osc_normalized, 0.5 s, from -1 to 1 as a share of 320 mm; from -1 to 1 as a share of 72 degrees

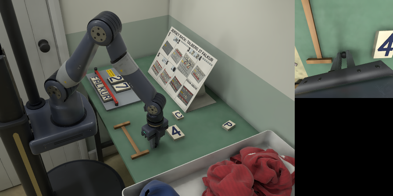R 350 -296 16, 0 1 -100, 97 25 1, 17. Base. Camera -65 -1043 925, 36 71 -61, 89 -45 0

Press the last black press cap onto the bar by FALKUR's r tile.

[0.000, 0.020, 0.091, 0.000, 0.000, 0.000, 0.84, 0.000, 0.000, 0.000]
